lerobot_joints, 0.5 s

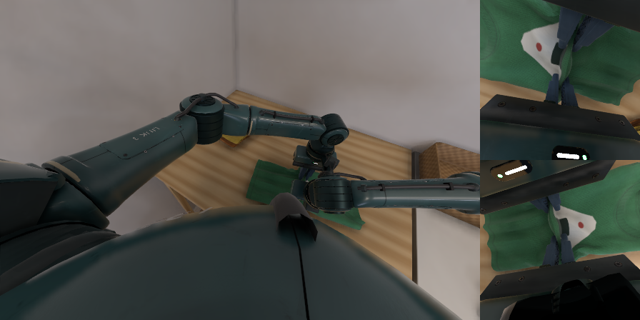R joints 78 39 -110 132 38 -82 105, 368 -123 807, 45 -2 -89, -4 -100 0, 7. L joints 77 -9 -96 65 80 -81 -106, 437 -123 805, 0 -1 -100, 2 100 -1, 7. Torso joints 356. Base. Head 14 53. Camera 102 18 1276, 59 15 -79, 25 -97 0
{"right_j1.pos": 78.2, "right_j2.pos": 38.7, "right_j3.pos": -110.2, "right_j4.pos": 131.8, "right_j5.pos": 37.7, "right_j6.pos": -82.4, "right_j7.pos": 105.1, "right_grip.pos": 6, "left_j1.pos": 76.9, "left_j2.pos": -9.1, "left_j3.pos": -95.5, "left_j4.pos": 65.1, "left_j5.pos": 79.8, "left_j6.pos": -81.2, "left_j7.pos": -105.8, "left_grip.pos": 7, "t1.pos": 355.9, "forward.pos": 0.0, "left.pos": 0.0, "turn_left.pos": 0.0, "pan.pos": 14.2, "tilt.pos": 52.6}

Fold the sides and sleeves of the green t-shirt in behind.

{"right_j1.pos": 84.4, "right_j2.pos": 39.6, "right_j3.pos": -106.4, "right_j4.pos": 135.8, "right_j5.pos": 46.3, "right_j6.pos": -85.4, "right_j7.pos": 104.2, "right_grip.pos": 4, "left_j1.pos": 81.1, "left_j2.pos": -8.5, "left_j3.pos": -92.2, "left_j4.pos": 67.8, "left_j5.pos": 82.4, "left_j6.pos": -85.6, "left_j7.pos": -104.7, "left_grip.pos": 4, "t1.pos": 356.4, "forward.pos": 0.1, "left.pos": 0.1, "turn_left.pos": 0.0, "pan.pos": 14.2, "tilt.pos": 52.6}
